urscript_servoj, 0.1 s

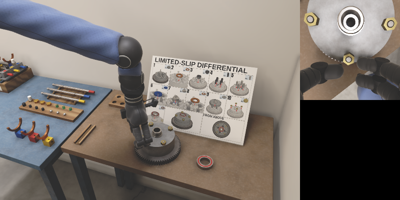R joints 111 0 109 113 64 12 -32, 545 -663 877, 0 0 -100, -99 -17 0, 19, tips 0 -22 158, 15 20 160, -15 20 160. Torso joints 617. Base. Camera -132 -587 1524, 81 -15 -57, -22 -97 -6
servoj([1.9377, 0.0001, 1.9096, 1.9788, 1.1146, 0.2008, -0.5639])
rq_move(223)
set_thumb([0.000, -0.022, 0.158])
set_index([0.015, 0.020, 0.160])
set_middle([-0.015, 0.020, 0.160])
set_torso([0.617])
set_base([0.000, 0.000, 0.0000])

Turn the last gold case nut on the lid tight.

servoj([1.9346, 0.0212, 1.9015, 1.9706, 1.1179, 0.2019, -0.5785])
set_thumb([0.000, -0.021, 0.159])
set_index([0.015, 0.019, 0.160])
set_base([0.000, 0.000, -0.0006])
